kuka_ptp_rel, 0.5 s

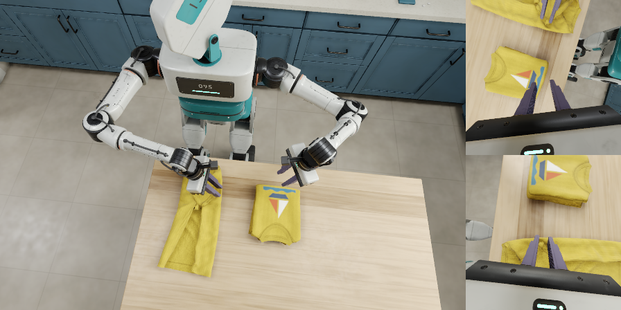R joints 94 18 -91 95 96 -65 -9, 454 75 65, 7 41 -91, 100 -8 4, 23. L joints 75 67 -48 106 105 -109 -22, 405 310 150, 0 -26 -97, -90 -42 11, 35. Torso joints 315. Base. Camera 771 170 1155, -40 -5 -92, -11 99 0

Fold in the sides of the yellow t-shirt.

R: PTP_REL {A1 2.96, A2 -0.19, A3 -1.13, A4 -2.86, A5 0.81, A6 -1.31, A7 7.78}
R: GRIP(27.6)
